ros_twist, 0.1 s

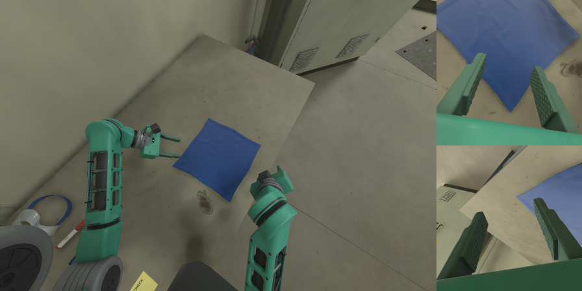R 436 -73 999, 60 2 -80, -71 48 -52, 63. L 329 284 970, 44 -57 -69, -79 -61 0, 60. Base. Camera 247 31 1538, 30 20 -93, 55 -83 0

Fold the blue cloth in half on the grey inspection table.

right_twist: {linear: {x: 0.018, y: 0.056, z: -0.025}, angular: {x: 0.57, y: -0.86, z: -0.25}}
right_gripper: {position: 0.054}
left_twist: {linear: {x: -0.060, y: 0.010, z: -0.083}, angular: {x: -0.17, y: -0.05, z: 0.14}}
left_gripper: {position: 0.051}
cmd_vel: {linear: {x: 0.000, y: 0.000}, angular: {z: 0.00}}
